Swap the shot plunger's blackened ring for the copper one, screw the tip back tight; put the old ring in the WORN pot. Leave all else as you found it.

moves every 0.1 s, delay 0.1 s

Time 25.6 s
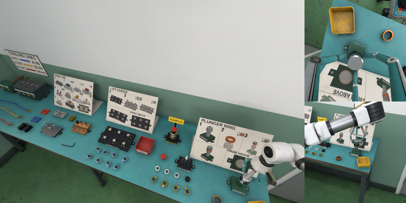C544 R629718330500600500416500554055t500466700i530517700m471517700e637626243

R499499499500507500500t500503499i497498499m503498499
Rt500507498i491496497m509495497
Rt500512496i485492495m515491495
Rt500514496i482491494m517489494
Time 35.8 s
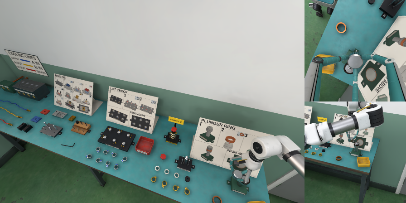C544 R613713333501600500531500595041t500472699i524514699m478513699e638632248

R458541506
R471556503i485488495
R484566501
R492568500
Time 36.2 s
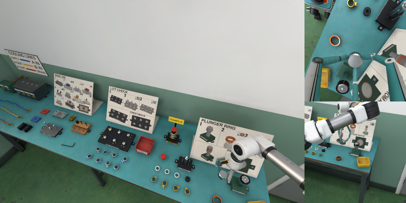C544 R599723336501600499531500595041t500472699i524514699m478513699e635628258

R497559499
R499545498e501519512
R499528498t500513497i485487495m512492496
R499516499t500510498i489490496m509494497
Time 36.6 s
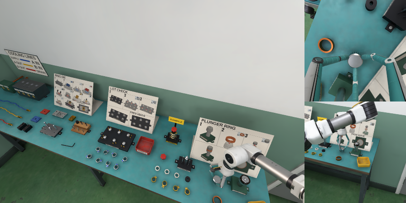C544 R597743336500600499531501595041t500472699i524514699m478513699e633632264

R499508499t500503499i496497499m503498499
Rt500499500i501501500m500501500
Rm499501500
Rt500499500i502502500m499501500
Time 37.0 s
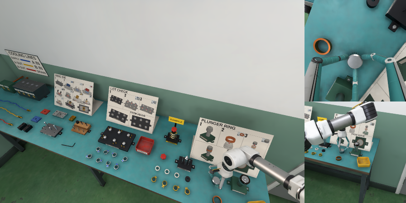C544 R597747336500600500531500595043t500470699i524513699m477513699e634634265

Rt500499500i502502500m498501500
Rt500495500i505503500m494503500
R499499499t500493500i506503500m492504500
Rt500495501i505503501m494504501
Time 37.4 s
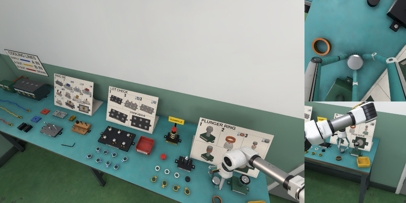C544 R597748336500600500531500595050t500467699i527516699m474515699e634635265

R499497499
R499488499t500499500i502501500m497502500
R499476499m498501500
R499459499i501501500
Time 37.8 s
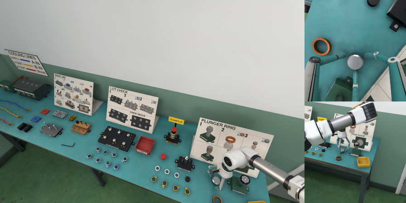C544 R597747336500600500531500595062t500462700i532519700m468519700e634634265

R499446499t500499500
R503436498
R508432497
R517437495
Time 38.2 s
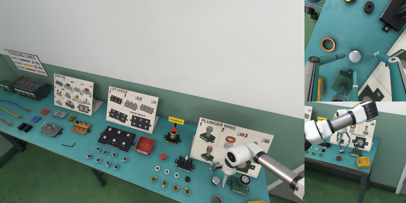C544 R598734336500600500531500595065t500461699i533520699m466520699e634631260

R526446494
R538461491
R548475489e513518473
R557487487
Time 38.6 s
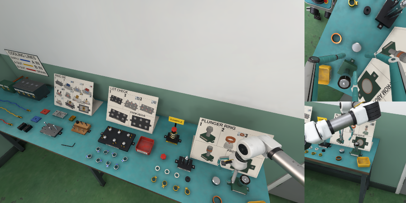C544 R605716335500600500531500595065t500461699i533520699m466520699e637629252

R561496487
R555506488
R543516490
R527524493
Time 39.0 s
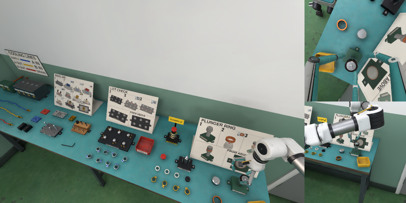C544 R622714332499600500531500595065t500461699i533520699m466520699e641636244

R514527496
R505521498
R500514499t500503500i498498500m502498500
R499507499t500508500i493496500m507496500
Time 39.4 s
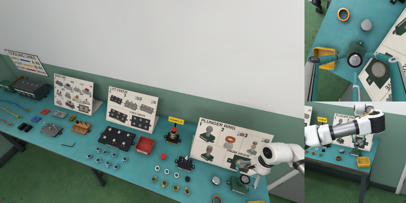C544 R629722331500600500531500595065t500461699i533520699m466520699e642640242

R498503499t500512500i490494500m510494500
R499501499t500512500i490494500m511494500
Rt500501500i495497500m505497500
Rt500505498i494496498m506497498
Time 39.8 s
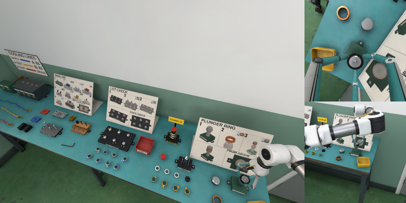C544 R629724331500600500531500595047t500471700i526515700m474515700e642640243

Rt500510497i487492496m512493496
Rt500515496i483490494m516491494
hold
R499498499
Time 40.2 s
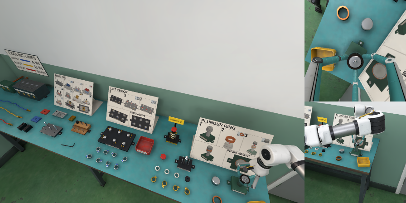C544 R629724331500600500531500595045t500471699i525514699m475514699e642640243

R499491499t500513497
R499484499m515491496
R500474496
R502469490
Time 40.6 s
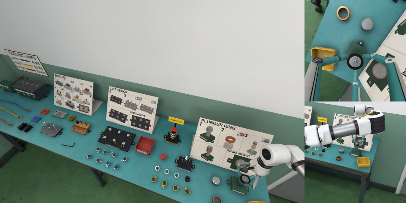C544 R629723330500600500531500595045t500471699i525514699m475514699e642640242

R508473474500501500500
R513481457500503500500
R518490442500504500500e510591457
R519496436500505500500e503606458
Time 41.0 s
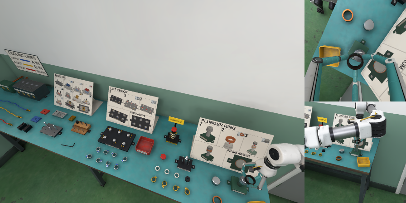C544 R632715325500600500532500595045t500471699i525515699m475514699e644645236

R520505436499505500500e495598461
R519515439498506499500e490573460
R516529448498506499500e489547457
R512542459498506499500e490526457
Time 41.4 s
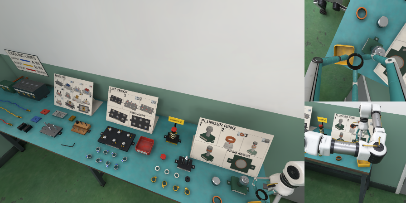C544 R637715307499600501536499593045t500471699i525515699m475514699e643675223

R508550474499506499500e492511461
R504550485499506499500e495500470
R502536493e498494482
R500521496i485489495m516491495
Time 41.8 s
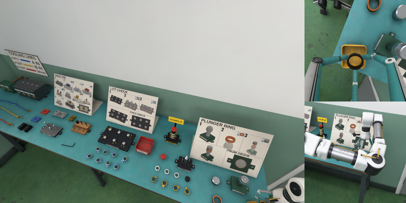C544 R641729298500600500542500591045t500471699i525515699m475514699e641682212

R499507498500501500500
R499501499
hold
hold
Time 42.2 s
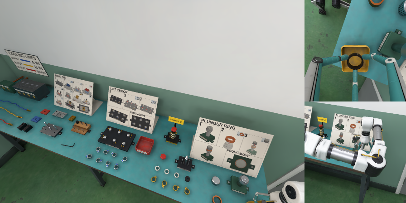C544 R641735297500600500544500590045t500471699i525514699m475514699e641681210

R499510499
R499521499
R499529498
R500528499500501500500
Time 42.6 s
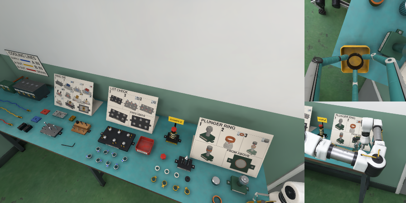C544 R641737297500600500544500590045t500471699i525514699m475514699e641681209

R499520499
R499513499t500510498i488492497m512493497
Rt500503499i496497499m504498499
R499503499t500499500i501500500m499500500
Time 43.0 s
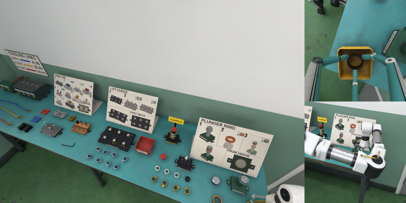C544 R641745297500600499544501590045t500471699i525514699m475514699e640682208

Rt500499500i501501500m499501500
Rt500498500i501501500m499501500
Rt500498500i502501500m498501500
Rt500498500m498501500
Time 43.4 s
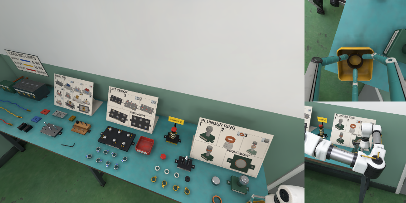C544 R642746297500600499544500590048t500469699i526515699m474515699e640683208

Rt500498500i502501500m498501500
Ri502501500
R499496499m499501500
R499486499
R498473500
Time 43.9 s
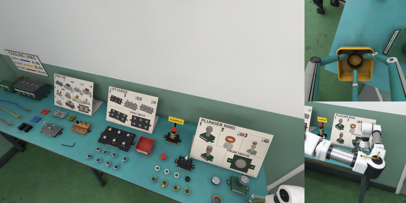C544 R642746297500600500545500590055t500467699i529517699m471517699e640683208

R493462501
R485458503t500496500i503502500m497502500
R468464508t500495500i504502500m495503500
R451474513m496502500
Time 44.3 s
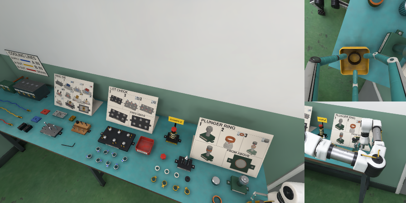C544 R639736297500600500545500590059t500464699i531518699m469518699e641681209

R437484518i502501500
R430492520
R427496520
R425498520
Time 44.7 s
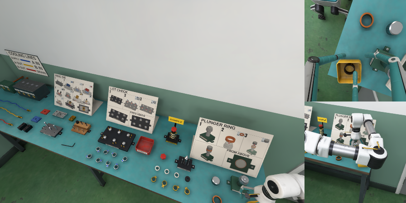C544 R622731303501600499544500590064t500462699i533519699m467519699e643675217

R425502520
R428507519501500501500
R440517515
R456524511e497474535
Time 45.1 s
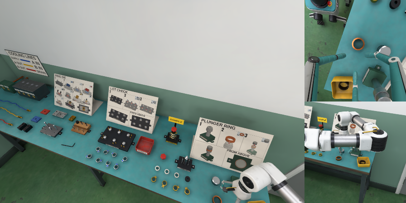C544 R600732309502600499544500590064t500462699i534519699m467519699e645659231

R473521506
hold
R494505501
hold
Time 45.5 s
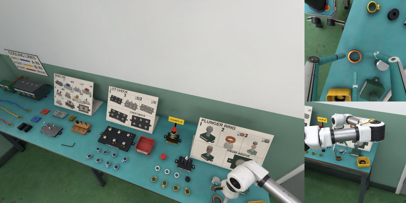C544 R592738310501600500544500590064t500462699i534519699m467519699e644651241

hold
hold
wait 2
R499510497t500502500i497498500m503498500
R499520496t500507500i491495499m509495499
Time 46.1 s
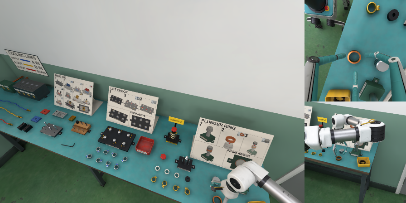C544 R591739311500600500544500590064t500462699i534519699m467519699e644651241

R500527495t500502500i497498500m503498500
R499526497t500498500i502502500m498502500
R499519498m495503501
R499512499t500503500i497499500m502499500
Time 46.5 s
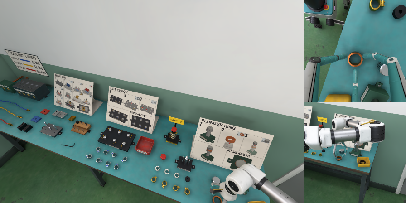C544 R591745310500600500544500590056t500464699i529517699m471517699e644652241

R499506499t500510500i491494500m509494500
R499503499t500511500i490494500m510494500
Rt500511500i491494500m510494500
Rt500502500i496497499m503498499
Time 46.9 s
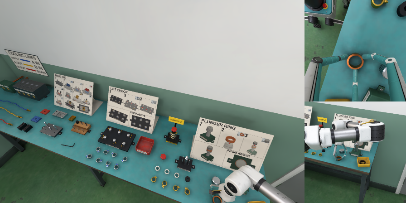C544 R591749310500600500544500590046t500471699i525515699m475514700e644652242

Rt500506498i489493497m510494497
Rt500512496i483490494m517490494
hold
R499500499
R499498499m516491495
R499488499
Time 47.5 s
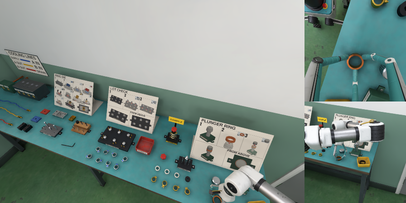C544 R591749310500600500544500590043t500472699i524514699m476514699e644652242

R499475499
R499456500
R500442500
R505434503
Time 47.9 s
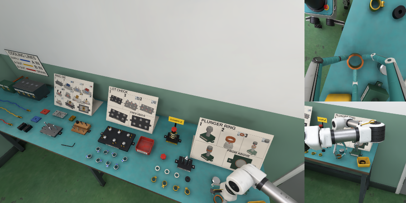C544 R591741310500600500544500590043t500472699i524514699m476514699e644652240

R511434506
R520441510
R529451515
R540463520
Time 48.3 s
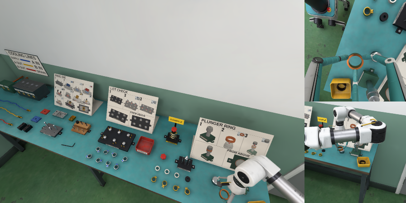C544 R595723312500600501544499590043t500472699i524514699m476514699e644651238

R548474525
R556485529e500499504
R560492531
R560497531
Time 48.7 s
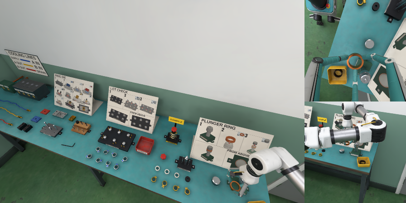C544 R610715320500600500544500590043t500472699i524514699m476514699e644649238

R556501529
R543508522
R529514515
R516513507
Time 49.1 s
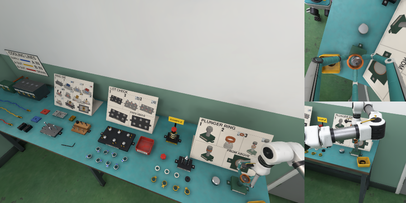C544 R626716329499600499544501590043t500472699i524514699m476514699e643647241

hold
hold
hold
hold
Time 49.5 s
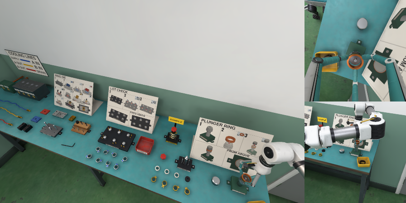C544 R629719330500600500544500590043t500472699i524514699m476514699e643647242

hold
R498500499
R498501500
R498503500i484490495m517492495
R498504500
R498505499
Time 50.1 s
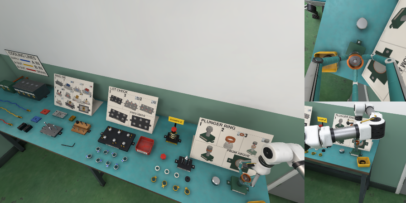C544 R629720331500600500544500590043t500472699i524514699m476514699e643647242

R498505498
R499506499
R499506499
R499505499
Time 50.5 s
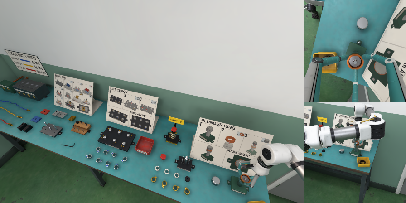C544 R629723331500600500544500590043t500472699i524514699m476514699e643648242

R499505499
R499504499
hold
hold
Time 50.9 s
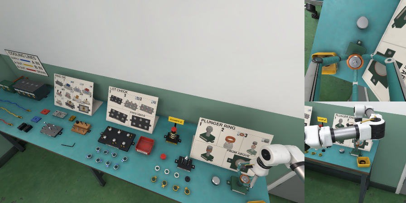C544 R629724331500600500544500590043t500472699i524514699m476514699e643648242

hold
Rt500506499i491495498m508495498
R499500499t500501500i500500501m500500501
Rt500499500i501500500m499501500
Rt500499500i501501500m499501500
Rt500498499i501501499m499501499
Rt500497500i502501500m498501500
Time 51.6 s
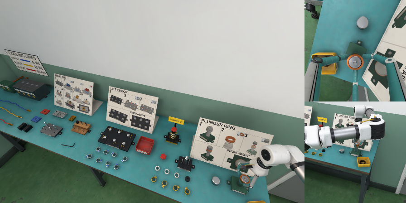C544 R629724331500600500544500590047t500470699i526515700m474515700e643648242

Rt500494500i505503500m495503500
Rt500495501i505503500m495503500
hold
R498496499t500498500i503502500m497501500
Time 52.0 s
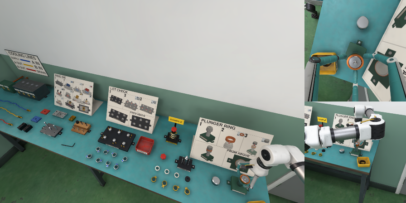C544 R629725331500600500544500590058t500464699i530517699m470518699e643648242

R498487499t500498500m497501500
R498477499t500498500
R493470500500499500500
R485470501500498500500
